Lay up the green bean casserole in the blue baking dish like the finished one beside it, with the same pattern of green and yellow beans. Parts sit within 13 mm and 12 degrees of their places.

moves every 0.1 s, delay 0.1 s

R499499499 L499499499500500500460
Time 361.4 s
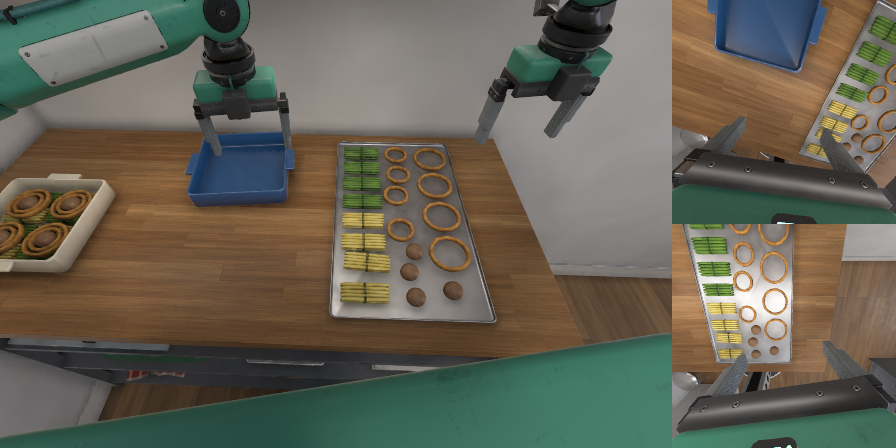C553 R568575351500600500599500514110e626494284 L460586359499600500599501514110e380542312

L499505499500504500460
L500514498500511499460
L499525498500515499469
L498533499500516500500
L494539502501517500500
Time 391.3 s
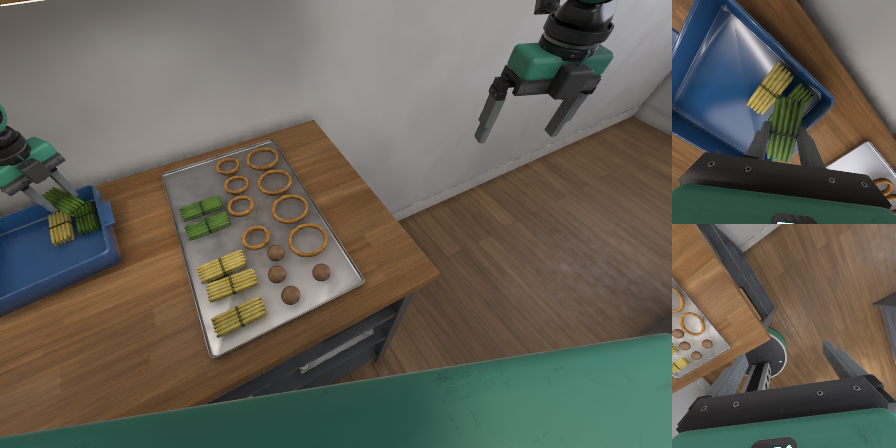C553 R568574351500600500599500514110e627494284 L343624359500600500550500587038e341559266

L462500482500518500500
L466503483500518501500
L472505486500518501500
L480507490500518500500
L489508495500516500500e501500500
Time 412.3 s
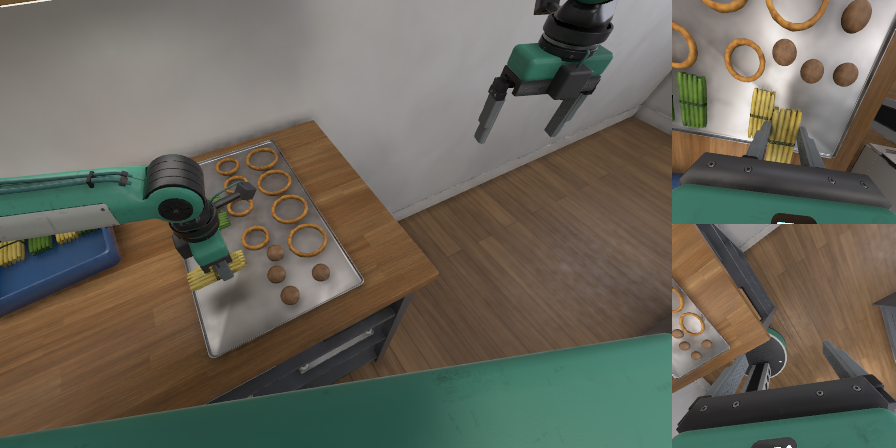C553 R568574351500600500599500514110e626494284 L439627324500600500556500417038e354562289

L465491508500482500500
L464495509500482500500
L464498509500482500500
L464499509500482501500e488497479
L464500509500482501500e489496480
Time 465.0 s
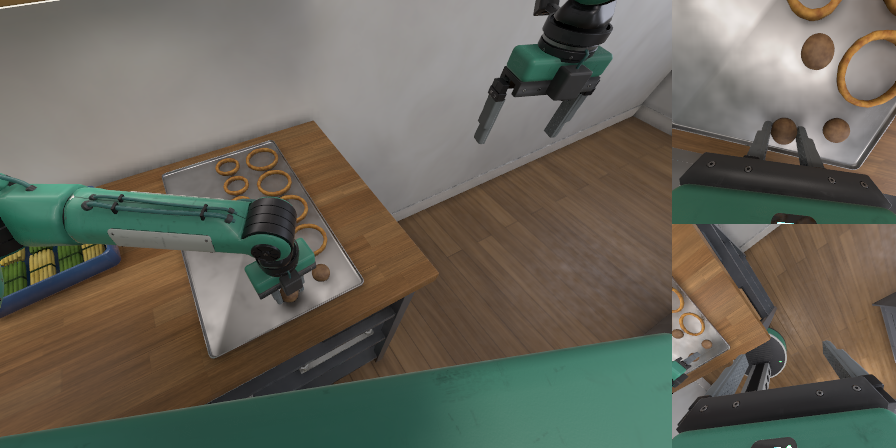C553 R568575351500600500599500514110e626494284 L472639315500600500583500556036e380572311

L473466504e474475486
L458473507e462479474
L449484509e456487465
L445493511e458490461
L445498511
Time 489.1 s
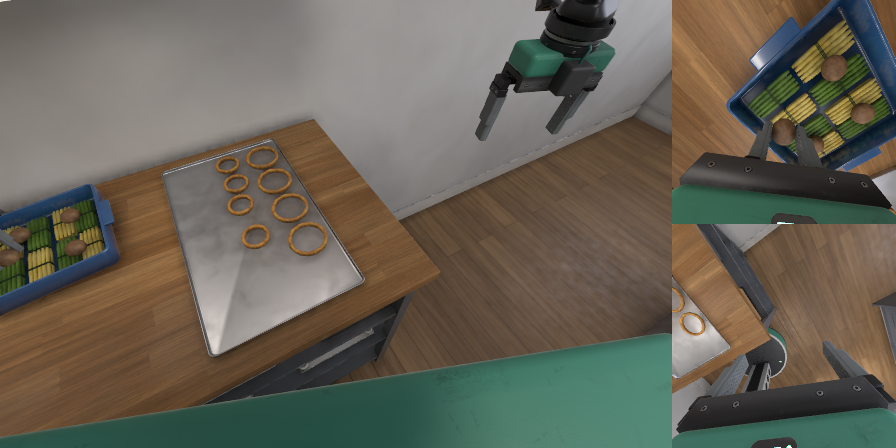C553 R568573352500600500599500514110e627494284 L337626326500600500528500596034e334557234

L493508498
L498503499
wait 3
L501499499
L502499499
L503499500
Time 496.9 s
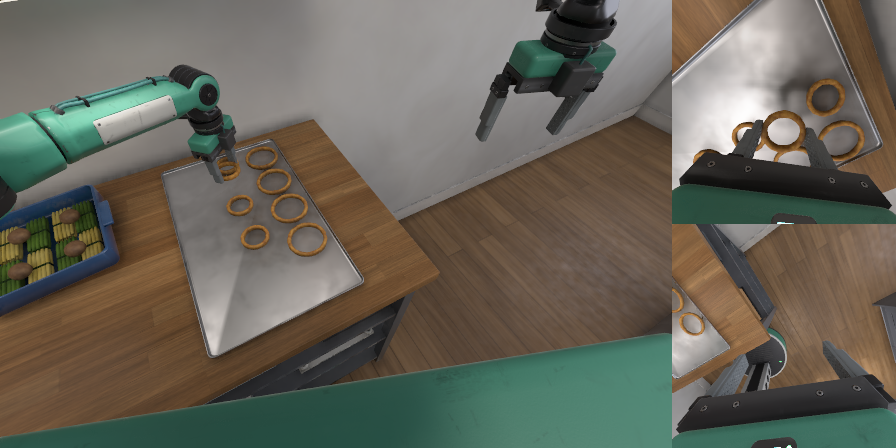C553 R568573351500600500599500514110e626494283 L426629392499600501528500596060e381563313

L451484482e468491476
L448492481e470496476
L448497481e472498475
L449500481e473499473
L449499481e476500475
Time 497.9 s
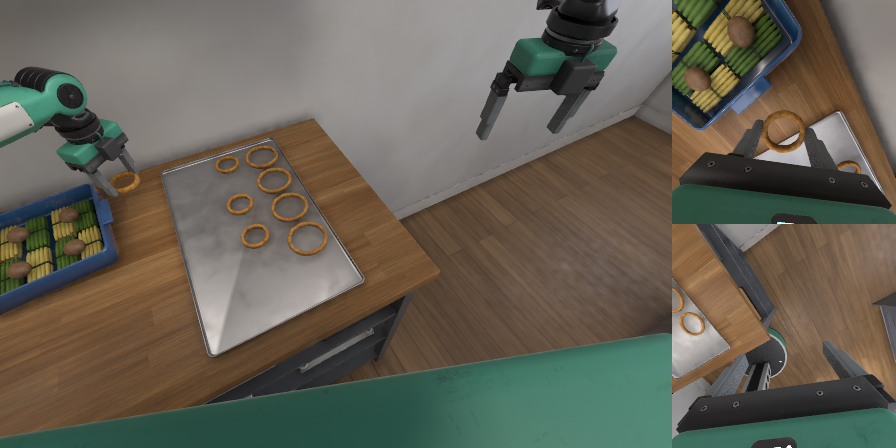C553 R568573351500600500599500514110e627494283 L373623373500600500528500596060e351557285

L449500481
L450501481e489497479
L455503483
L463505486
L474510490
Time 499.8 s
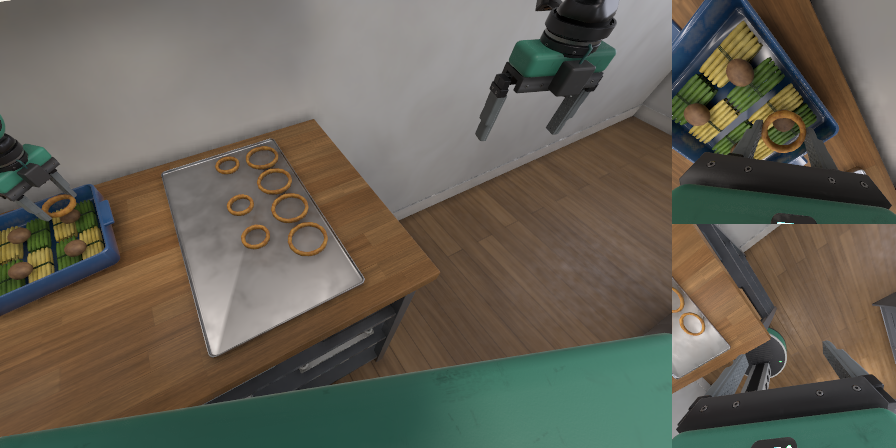C553 R568573351500600500599500514110e627494283 L341629362500600500528500596060e343560270

L501516499
L501515499
L501512499
L501508499501500500509
L501503499
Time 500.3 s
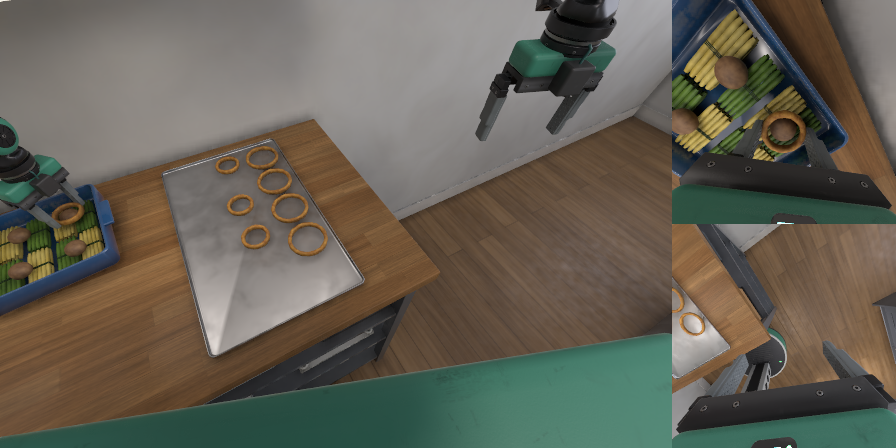C553 R568573351500600500599500514110e627494283 L341637362500600500528500596060e344563271

hold
hold
hold
hold
L500489499499500500500
L502478499
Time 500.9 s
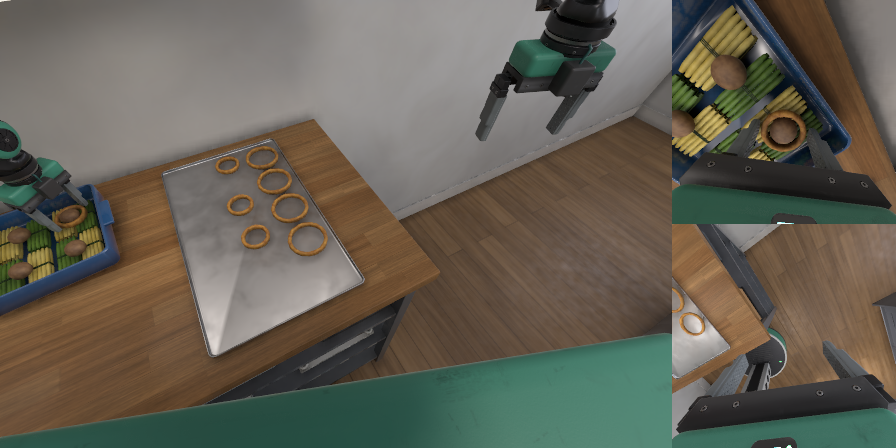C553 R568573351500600500599500514110e627494283 L341637362500600500528500596069e344563271

L510470501e500488501
L520469502500500500509e501487503
L535475503
L547485505
L553494506
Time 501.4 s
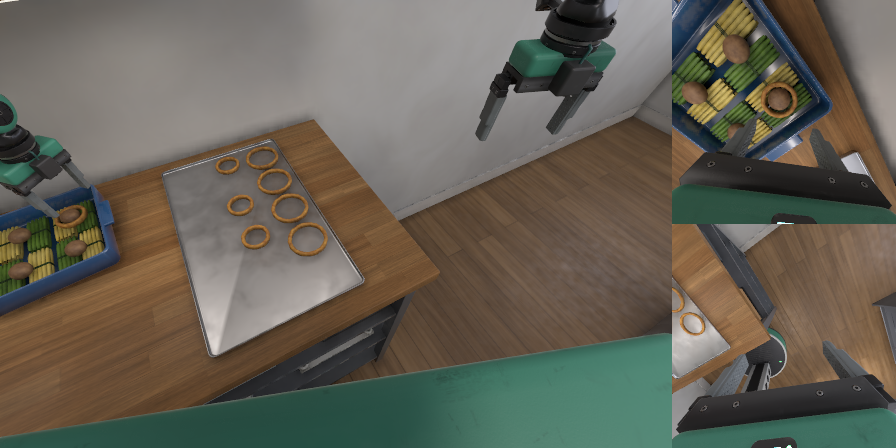C553 R568573351500600500599500514110e627494283 L352625364500600500527500596078e343558271

L555496507e510500520
L555499506e511497521
L555499506
L555499506
L555499507
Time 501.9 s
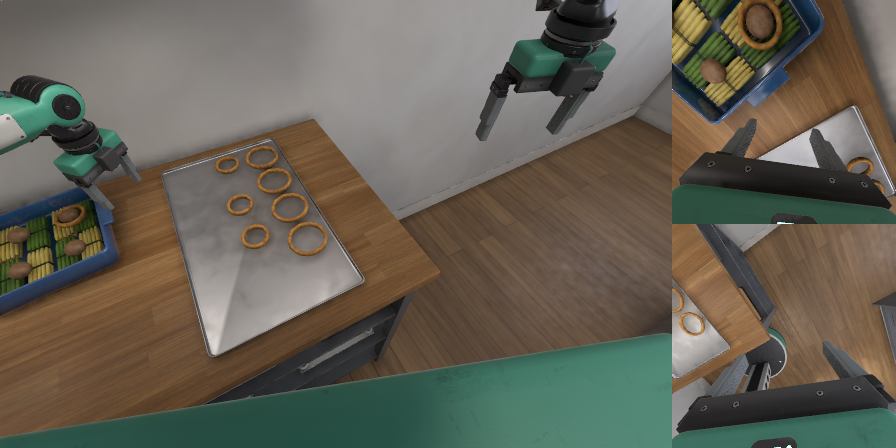C553 R568573351500600500599500514110e627494283 L381623367500600500527500596078e348557280

L555500506
L555499506e520500527
L554498506500501500500e524499530
L554498507e526501530
L555501506e528503530
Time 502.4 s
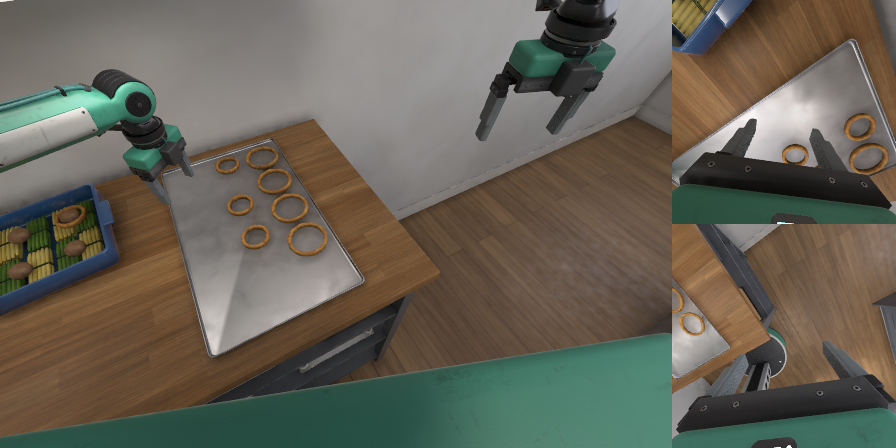C553 R568574351500600500599500514110e627494283 L410624371499600500528501596078e358558293

L553503506500500499500e527504526
L546507505e526507523
L537513504e524508520
L523518501
L512516501
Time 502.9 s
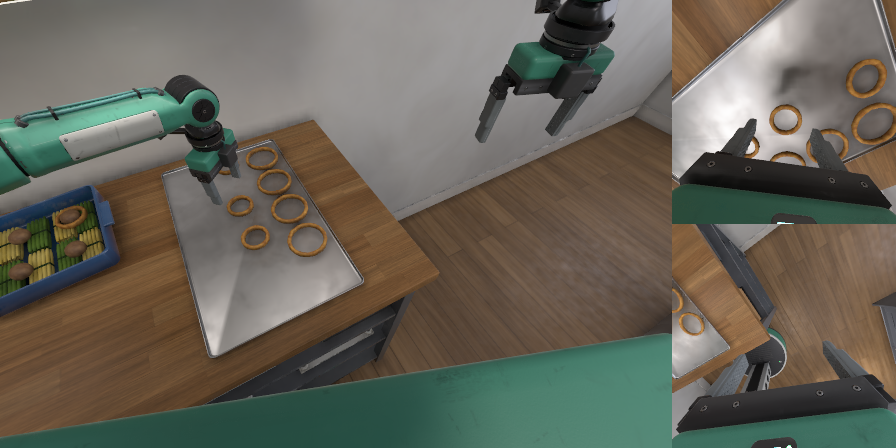C553 R568574351500600500599500514110e626493283 L434628375500600499528501596078e371560306

L504511499
L500505499
L499501499
hold
hold
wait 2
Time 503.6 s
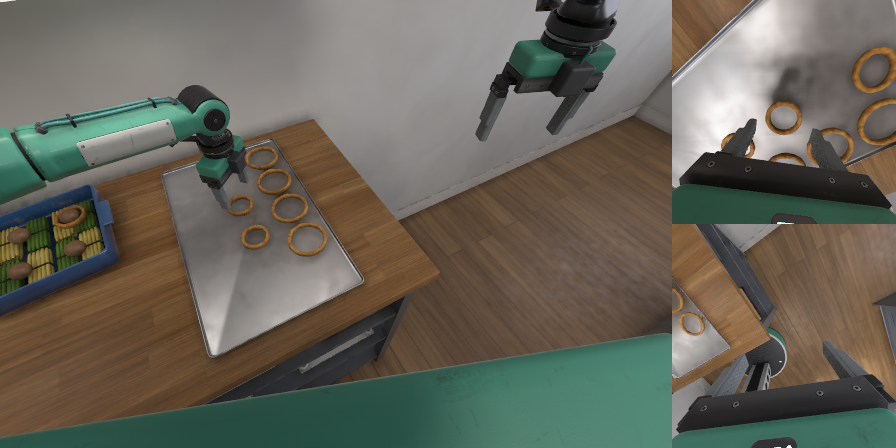C553 R568573351500600500599500514110e626494283 L436632375500600500528500596078e373563308

L498500498
hold
hold
hold
L500508499500500500497
L500517499501500500496
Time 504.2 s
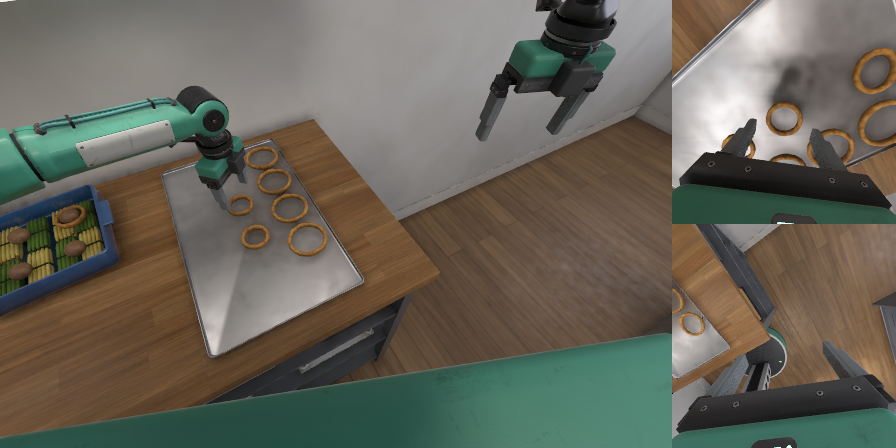C553 R568573351500600500599500514110e626494283 L436633375500600500528500596078e373564308

L500521499
L499519499500500500497
L499514499500500500500
L500508499501500500497
L500503499
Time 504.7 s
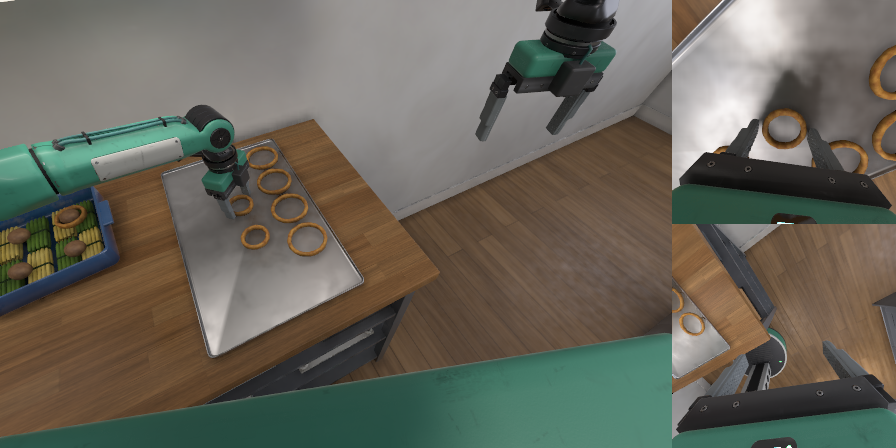C553 R568573351500600500599500514110e627494283 L436642375500600500528500596071e374568308

L499501498500500500497
hold
L500499499500500500497
hold
L500499499500500500497
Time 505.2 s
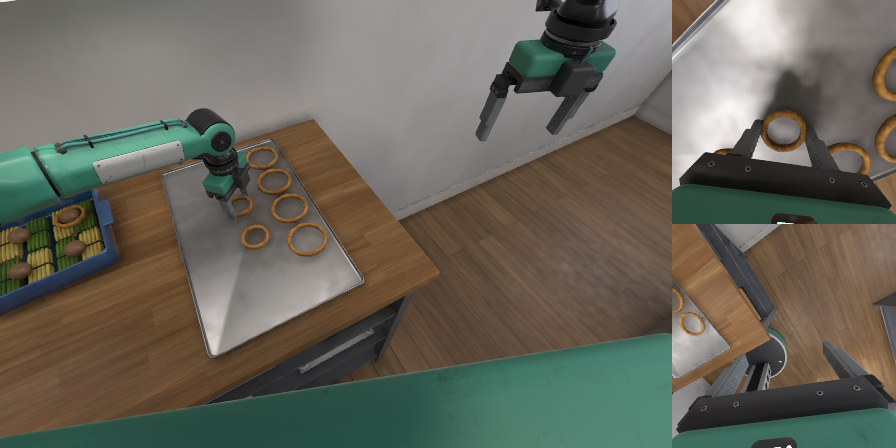C553 R568573351500600500599500514110e627494283 L436643375500600500528500596063e374569308

L499497499
L499489499e501492502
L499478499
L495468498
L488463496
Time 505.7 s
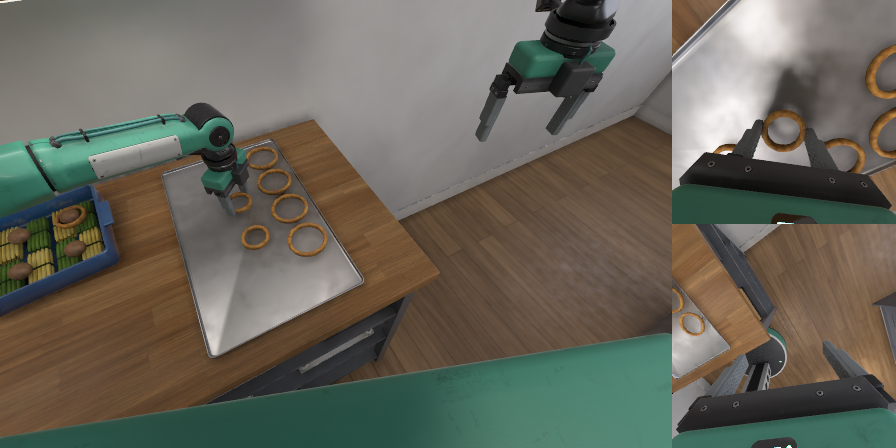C553 R568574351500600500599500514110e627494283 L436639375500600500528500596061e374566308

L473465493
L459473489e474486478
L449484488e471490473
L446493487e473494473
L446498486
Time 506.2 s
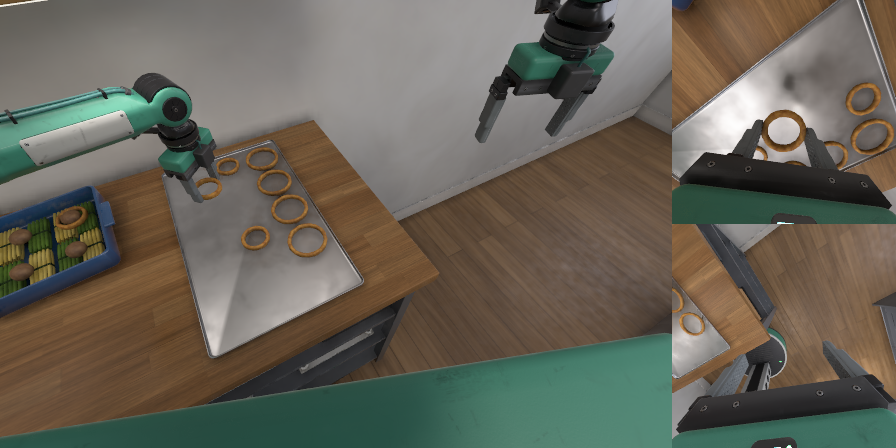C553 R568574351500600500599500514110e627494283 L420625371500600500528500596061e362559298

L447498487
L446499487
L445500486
L446499487e483496473
L447499487
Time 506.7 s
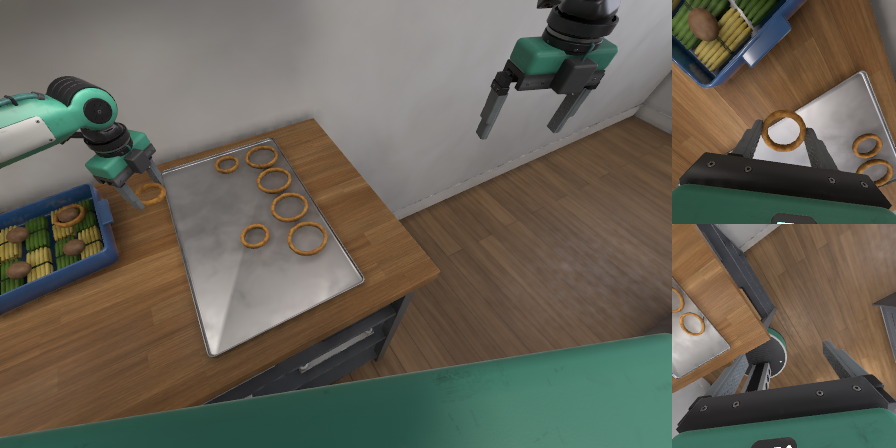C553 R568572351500600500599500514110e627494283 L391623364500600500528500596061e349558282

L447499487
L446500487
L446499487
L447499486e492497482
L447498486
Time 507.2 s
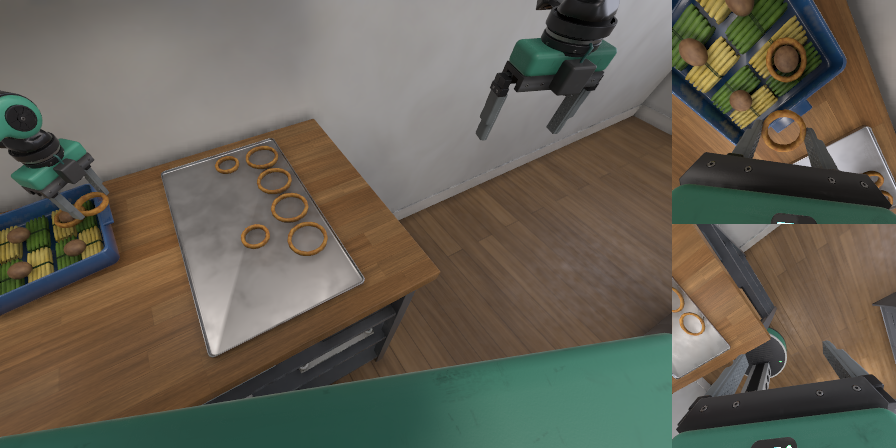C553 R568573351500600500599500514110e627494283 L362623358500600500528500596061e342558268

L447498487
L447500487
L448500487
L453502488
L461506490
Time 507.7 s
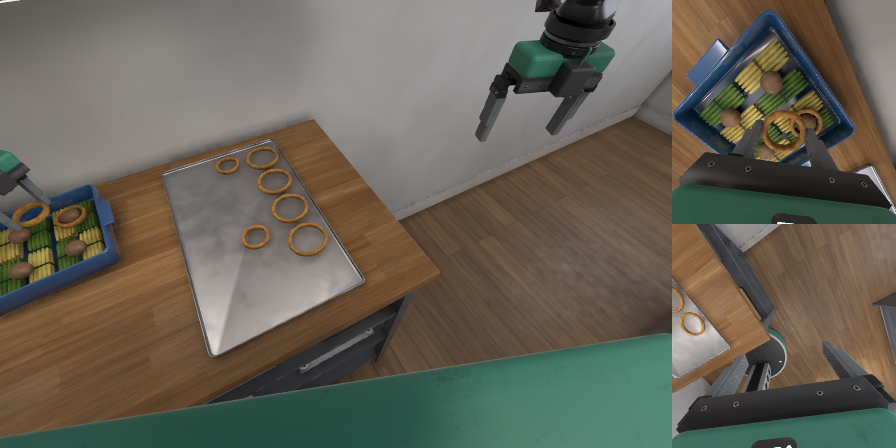C553 R568573351500600500599500514110e627494283 L331624351501600500528500596061e338558258

L472509493
L484510495
L493508497e501500503
L498504498
L501500500
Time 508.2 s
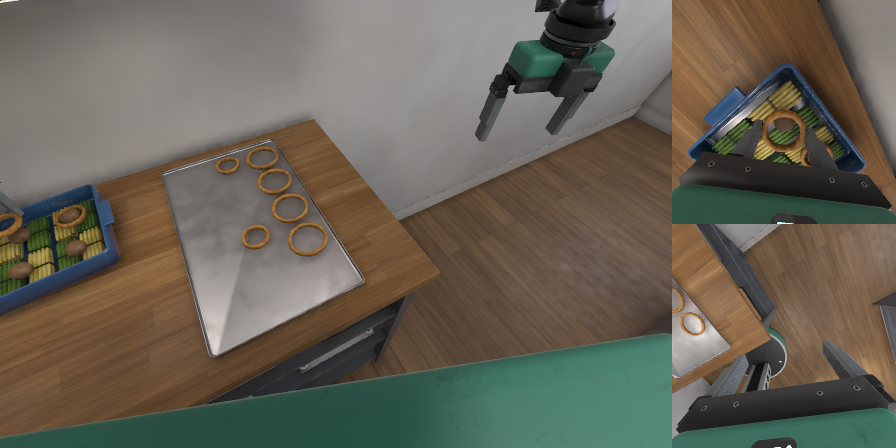C553 R568573351500600500599500514110e627494283 L319629348500600500528500596061e338559258

hold
hold
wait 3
L502498499
L503498499
hold
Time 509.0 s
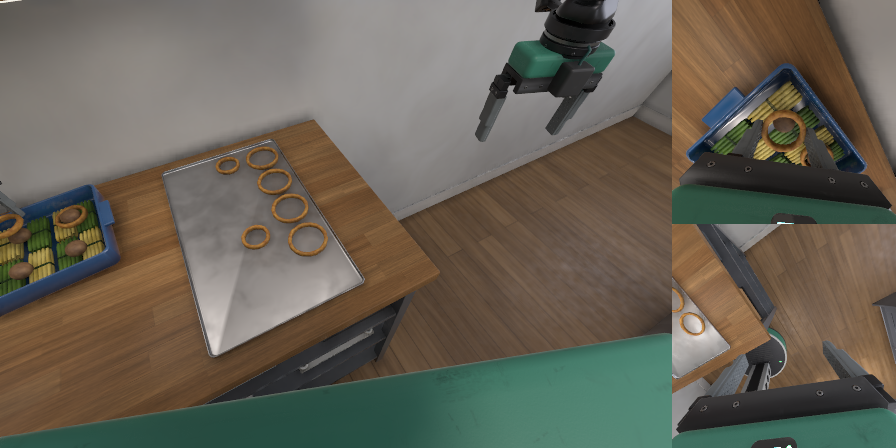C553 R568573351500600500599500514110e627494283 L320629348500600500528500596061e338559258

hold
hold
L500506499
L501513499
L501517499
L501515499
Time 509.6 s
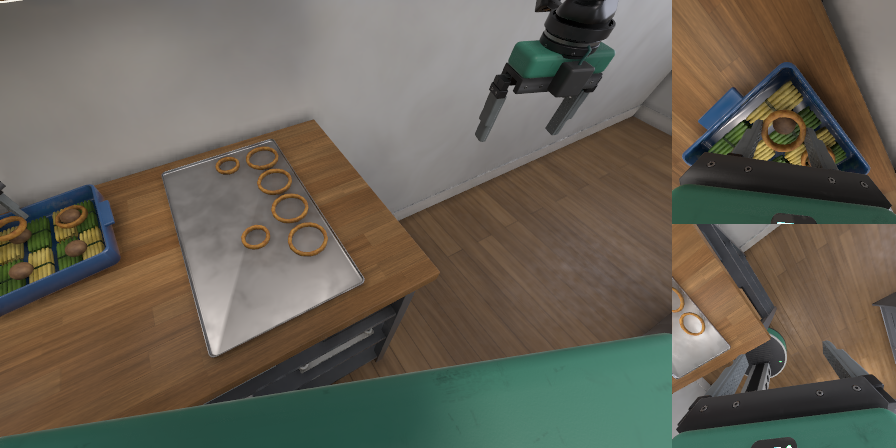C553 R568573351500600500599500514110e627494283 L320633348500600500528500596061e339561259

L501512499
L501508499501500501509
hold
L501500499500500500500
hold
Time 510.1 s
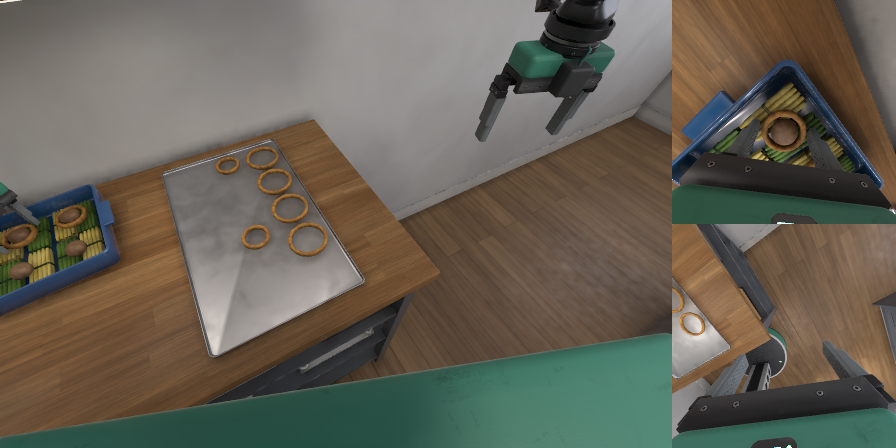C553 R568573351500600500599500514110e627494283 L320638348499600501528500596070e339562259

hold
hold
L501488499
L502478499
L509470499
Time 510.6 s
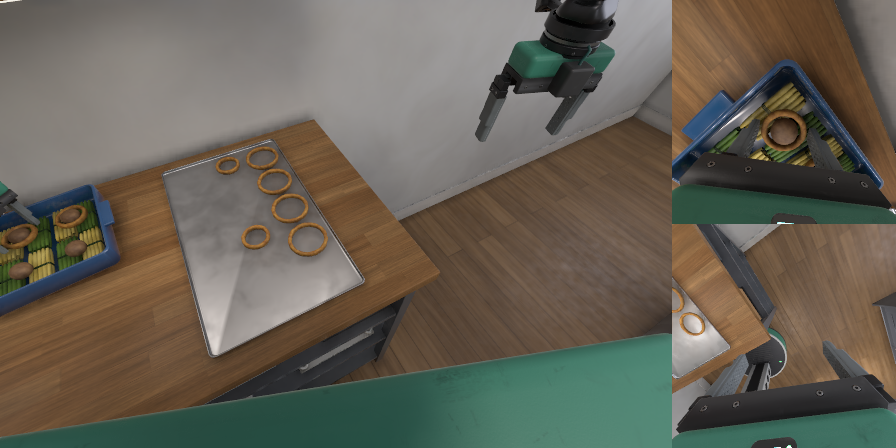C553 R568573351500600500599500514110e627494283 L320636348500600500528500596070e339561258

L519468499500500500509
L534475500e498489498
L547484501
L554492500
L555496500
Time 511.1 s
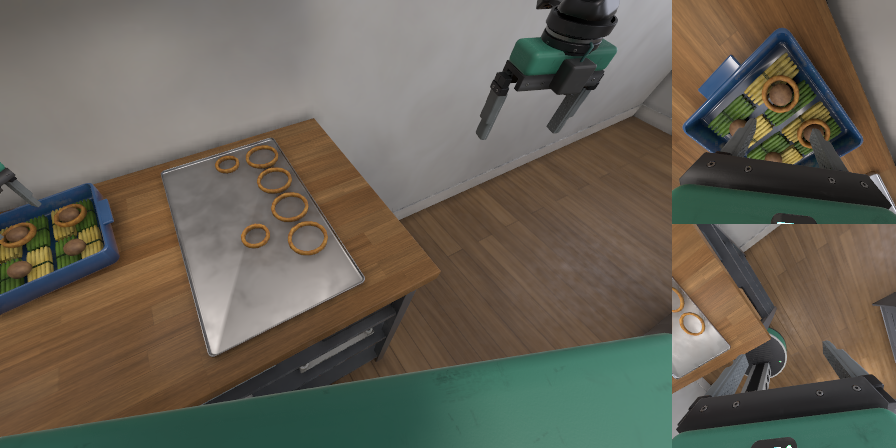C553 R568572351500600500599500514110e627494283 L333623349500600500528500596079e338556256

L555499500
L555499501
L555499501
L555499500e506498518
L555500500
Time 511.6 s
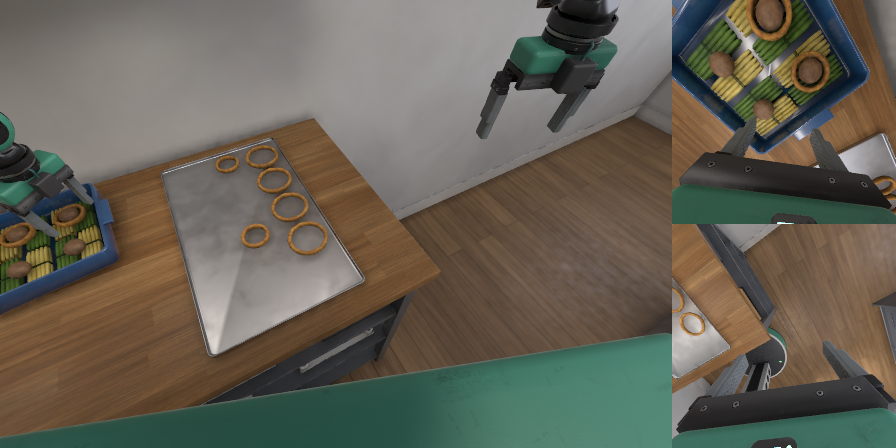C553 R568572351500600500599500514110e627493283 L362623349499600500528500596079e339557260

L555500500
L555500500
L554498501e512501527
L554499500e513499528
L555499500e517500532
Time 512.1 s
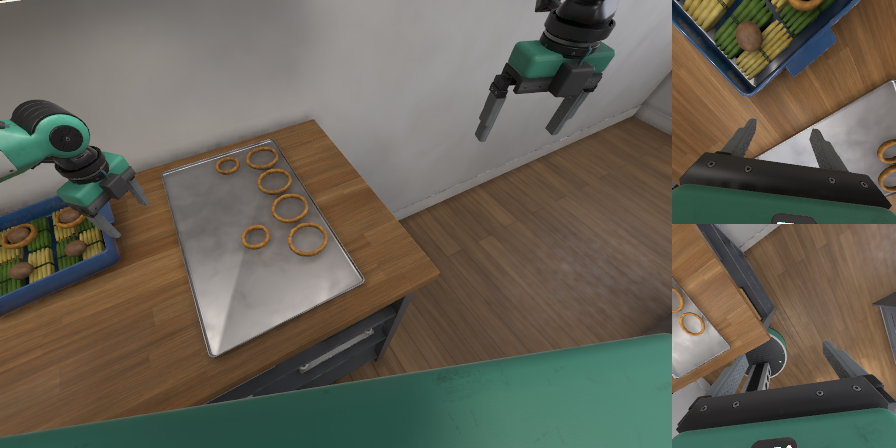C553 R568574351500600500599500514110e627494283 L394624350499600500528500596079e345558274

L555499500e519503533
L554499500e521503533
L554500500e523501534
L554499500
L554501500
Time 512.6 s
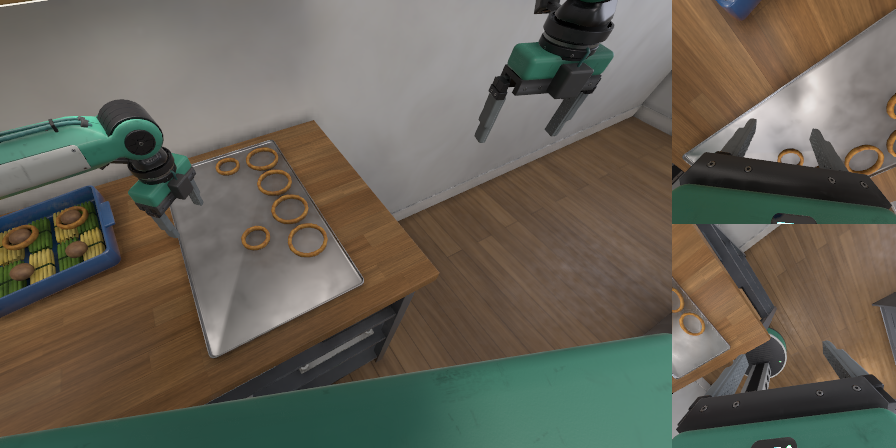C553 R568573351500600500599500514110e627494283 L424624350499600500528500596079e356558291

L553502500
L546509499
L536513500
L523516500e518509515
L512516499e510506508
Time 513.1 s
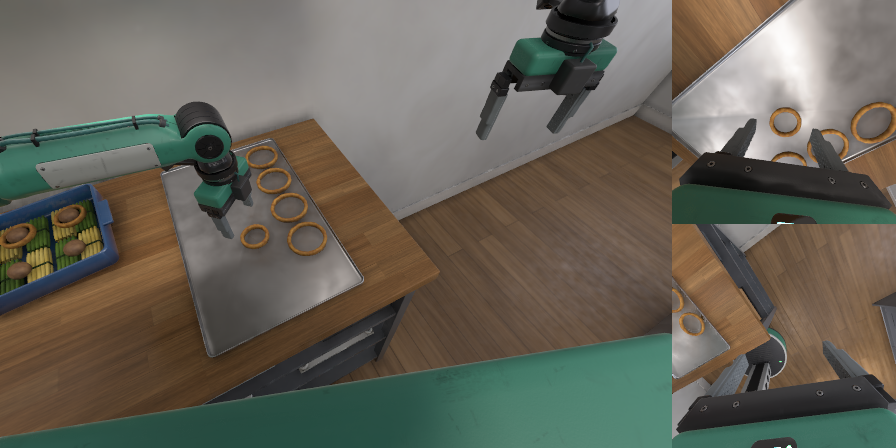C553 R568573351500600500599500514110e626494283 L446627351499600500528500596079e367561303

L504511499
L500506499
hold
hold
hold
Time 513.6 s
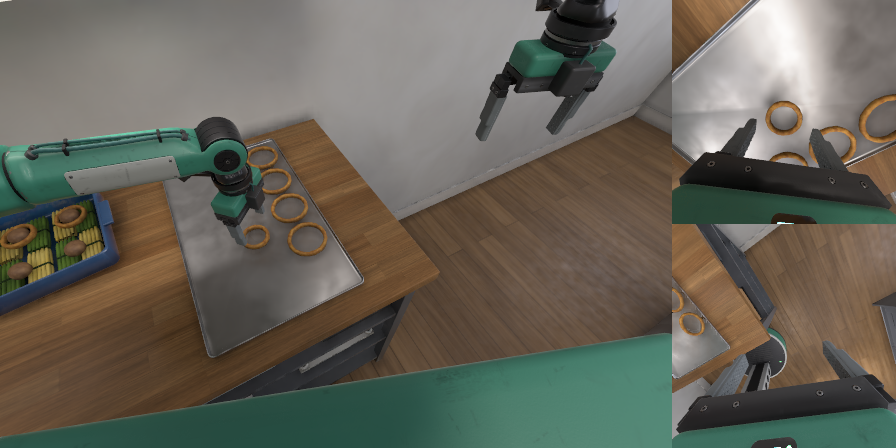C553 R568573351500600500599500514110e626494283 L449633351500600500528500596079e370563305

hold
hold
L498500498
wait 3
L500507499499500500497
L501516499499500500496
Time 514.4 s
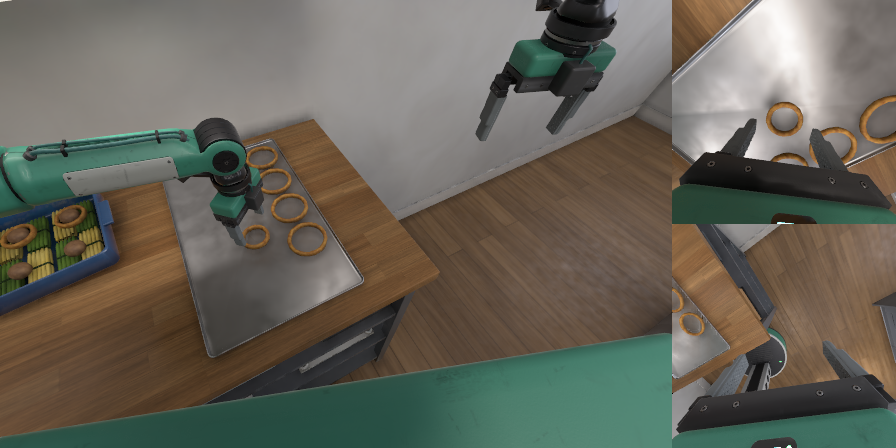C553 R568573351500600500599500514110e626494283 L449633350500600500528500596079e370563305

L501520499
L500518499500500499497
L499514499
L499509499501500500497
L500504499
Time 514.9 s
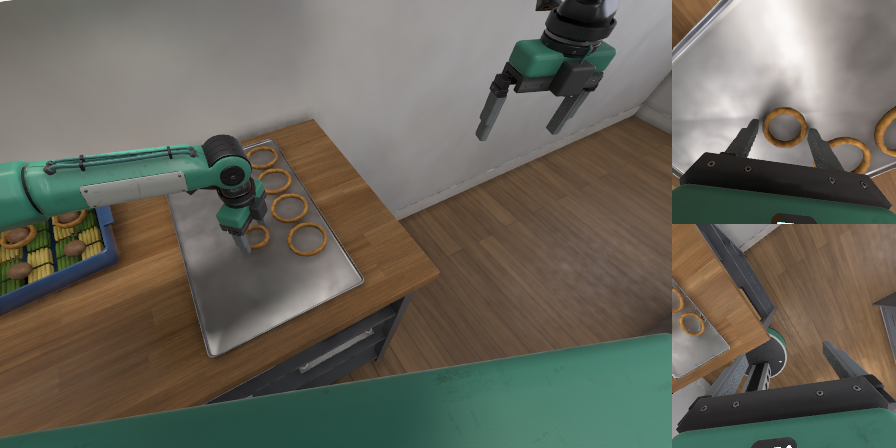C553 R568573351500600500599500514110e626494283 L449642350500600499528501596069e371569305

L500501499500500500497
hold
L500499499500500500497
hold
L499498499500500500497
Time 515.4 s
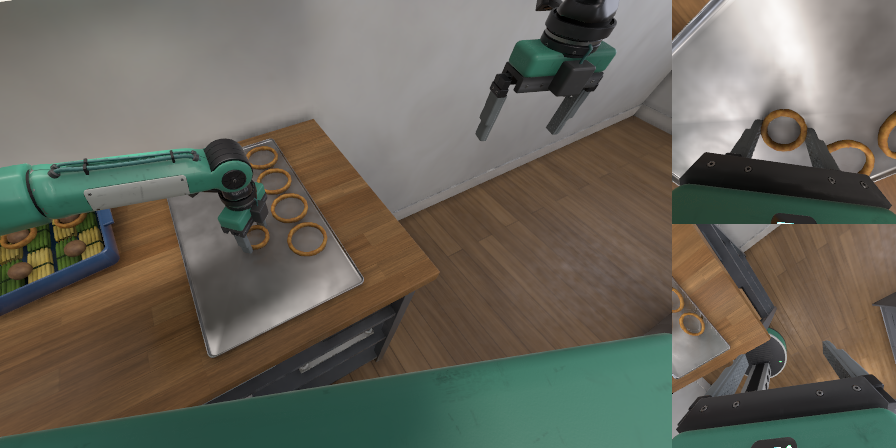C553 R568573351500600500599500514110e626494283 L449643350500600499528501596063e371569305

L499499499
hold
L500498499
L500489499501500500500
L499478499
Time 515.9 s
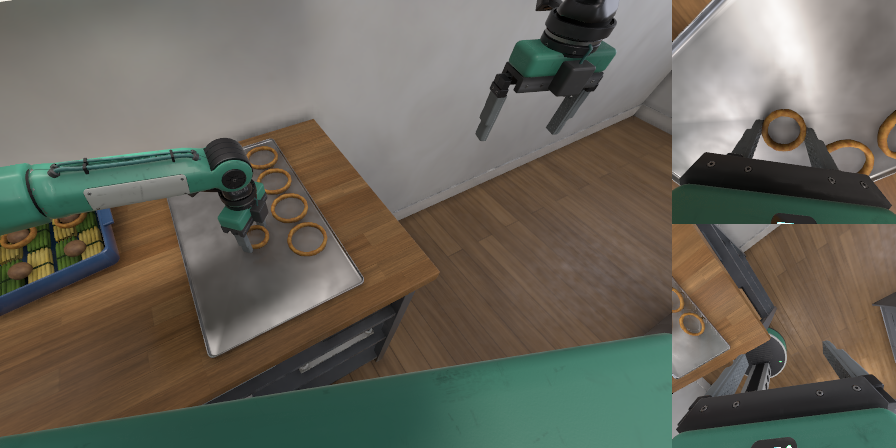C553 R568573351500600500599500514110e626494283 L449643350500600499528501596061e371569305

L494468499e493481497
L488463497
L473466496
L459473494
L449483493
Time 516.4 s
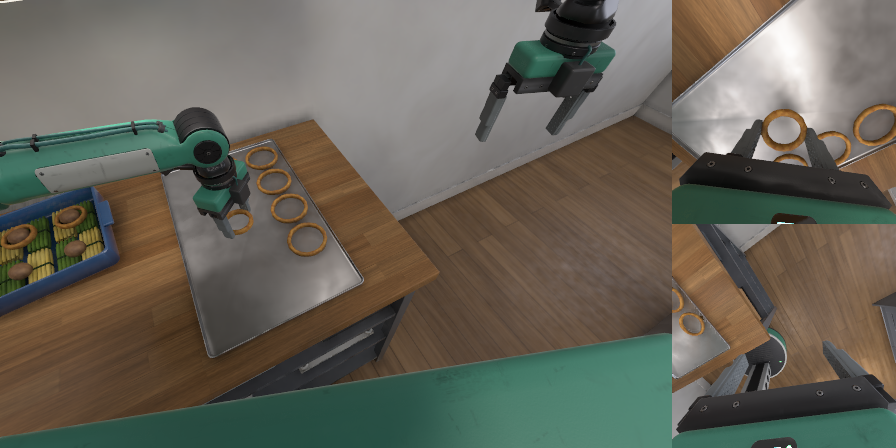C553 R568574351500600500599500514110e626494283 L441627350500600500528500596062e365561301

L446493493e469493465
L445498493
L445499493
L445499493
L445499493
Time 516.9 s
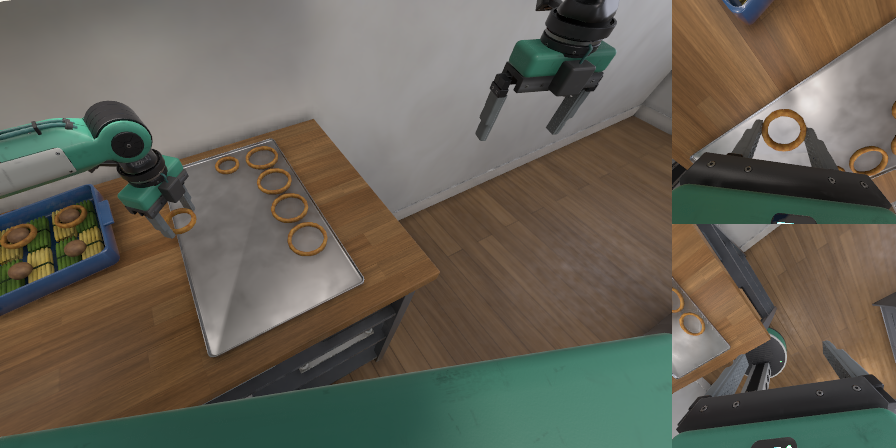C553 R568573351500600500599500514110e627494283 L410623346500600500528500596061e347558278

L446499493e483498467
L446499493e485496468
L446499493e487497469
L446500493e489498471
L446500493
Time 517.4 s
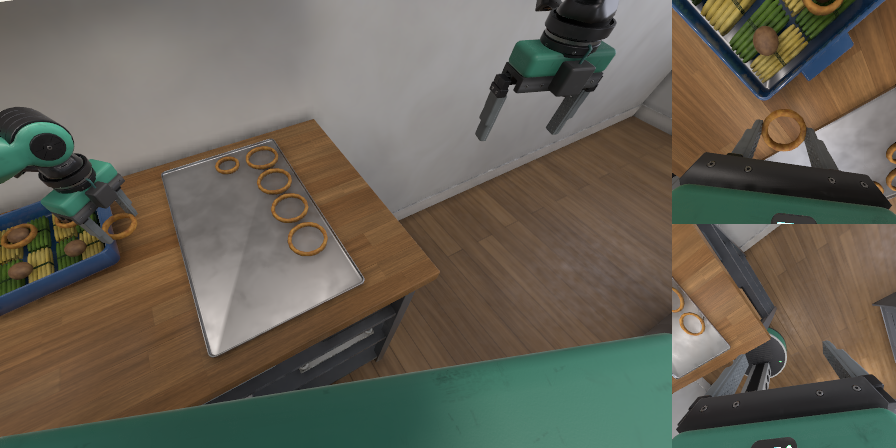C553 R568573351500600500599500514110e627494283 L384623343501600500528500596061e340557264

L447500493
L453503493
L461506494
L472509496
L483511497
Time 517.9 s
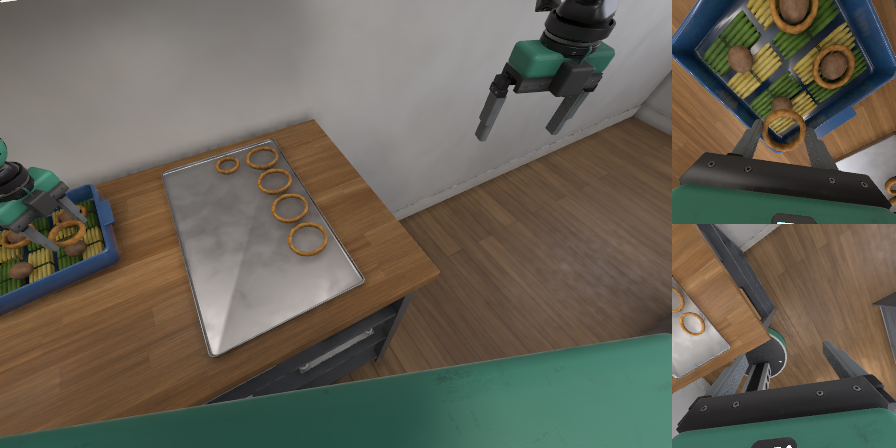C553 R568573352500600500599500514110e627494284 L359626340501600500528500596061e337558252

L493509499
L498504499
L500500499501500501500
L501499499
hold
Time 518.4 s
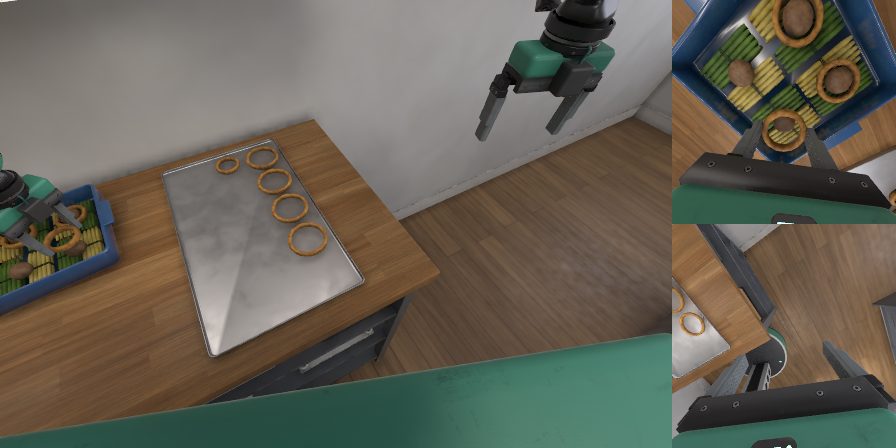C553 R568573352500600500599500514110e627494284 L355629340500600500528500596061e336559250

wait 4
L502499499
hold
hold
hold
L501505499
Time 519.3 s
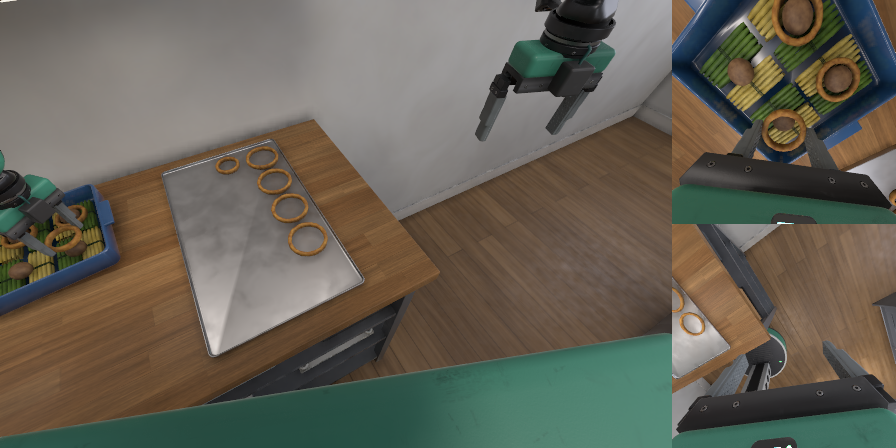C553 R568573352500600500599500514110e627494283 L356629340500600500528500596061e336559250

L502513499
L502517499499500499500
L501516500
L500512499500500500500
L500508499501500501509e501500504
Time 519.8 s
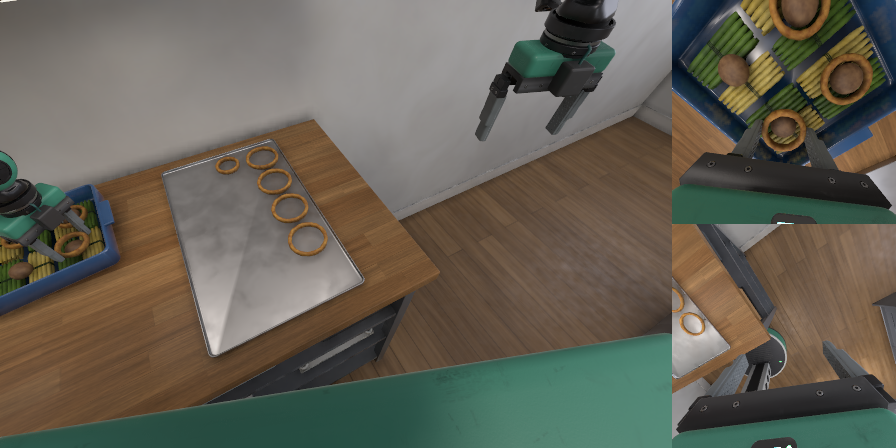C553 R568573352500600500599500514110e627494283 L356636340501600499528500596061e337560252

L501503499e501499504
Le501500504
hold
hold
hold
L500488499
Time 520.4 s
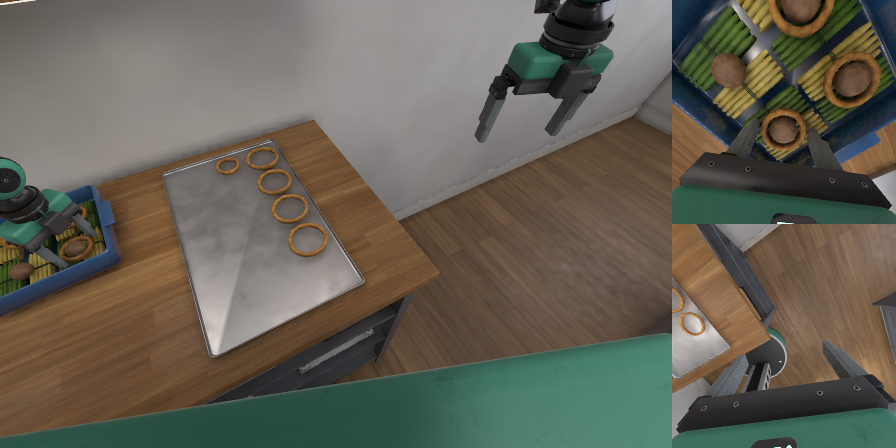C553 R568574351500600500599500514110e627494284 L356639340500600500528500596070e337561252

L501477500
L506470505
L513470513500500500509
L524476525500502500500e508494530
Re499499502 L532485535500504500500e513495542
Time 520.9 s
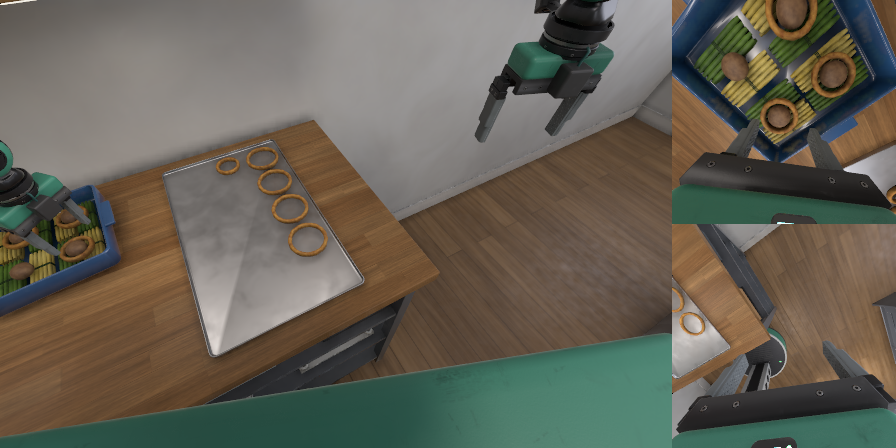C553 R568574352500600500599500514110e627494284 L359628343500600500528500596079e337559254

L537493540500505500500
L538497540500505500500
L538498539500505500500
L537499539500505500500
L537499539500505500500e529500546
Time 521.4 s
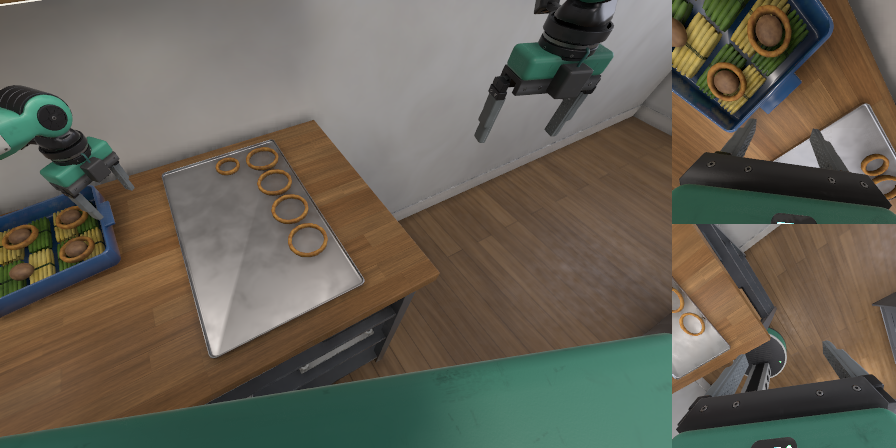C553 R568574351500600500599500514110e627494283 L377624363500600500536500593079e346559276

L537499540501505500500e531500543
L537499540501506500500e535501544
L537499539500506500500
L537499539500505500500
L537499540501505500500
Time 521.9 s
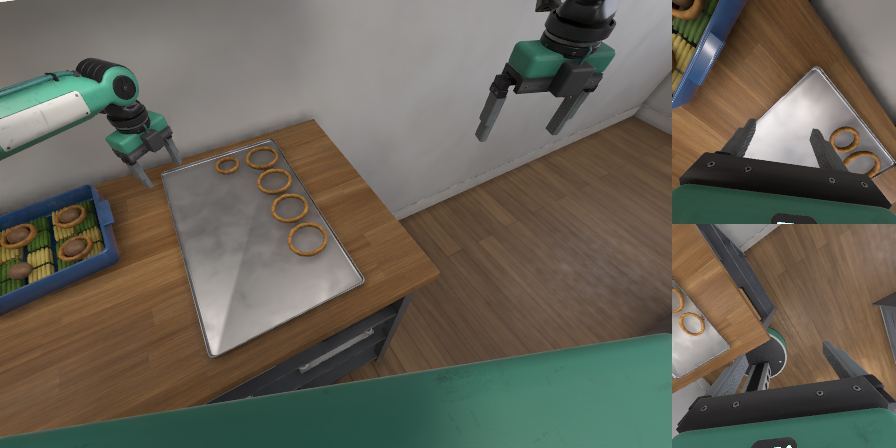C553 R568573351500600500599500514110e627494283 L397623385500600499545501589079e363558299

L536501540501505500500
L535502538501505500500
L531508533501505500500
L525514526501505500500
L515517516501505500500
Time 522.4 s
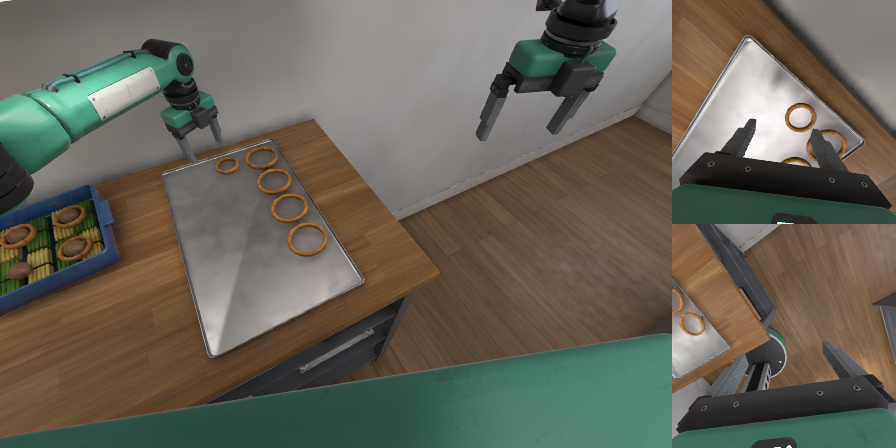C553 R568573351500600500599500514110e626494283 L416625406500600499553501584079e389561317

L507516508501505500500
L501512502e514505506
L500506499
L499500499
hold
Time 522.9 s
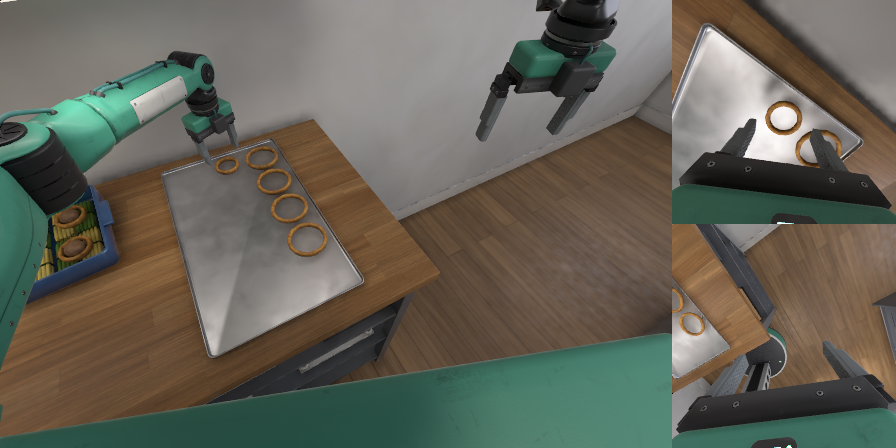C553 R568573351500600500599500514110e627494283 L420632411500600500559500581079e399565321

hold
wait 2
L498499497
hold
L498499498
hold
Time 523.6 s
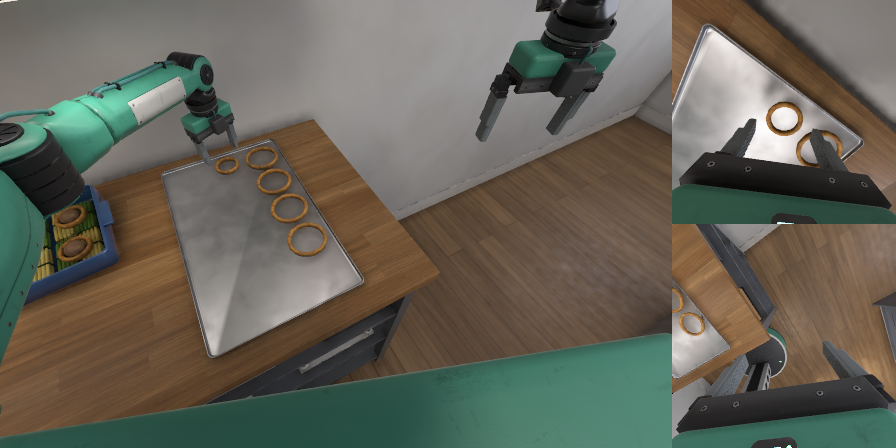C553 R568573351500600500599500514110e627494283 L420633411500600500559500581079e398565321

hold
L500509499500500500497
L500518500500500500496
L500522499
L500519499501500500497
L500514498
